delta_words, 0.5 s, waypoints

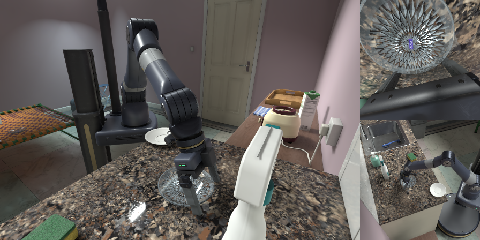R 67 330 342, 30 94 -18, 50 0 86, 110. Camera 351, 0 38 93, 100 0 0

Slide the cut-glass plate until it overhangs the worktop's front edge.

R left 69 away 40 tipaway 0
